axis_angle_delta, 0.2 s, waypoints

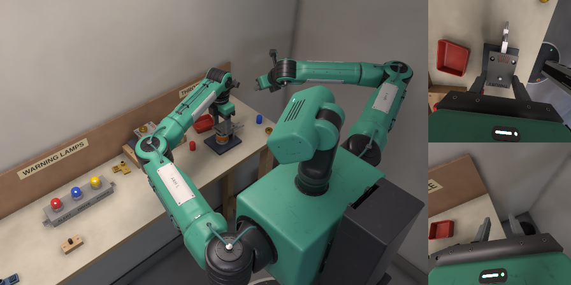R 597 -419 136, 66 -17 -73, -25 -97 0, 42. L 565 -171 86, -6 0 -100, -100 4 6, 57. Base. Camera -247 549 1041, 55 -46 -69, -66 -75 -2

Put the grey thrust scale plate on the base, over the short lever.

right position: 0.0 0.0 0.0
left position: 0.1 0.0 -0.5; rotation: -0.13 -0.71 0.70 0.4; gripper: 4.7
base: 0.0 0.0 0.0
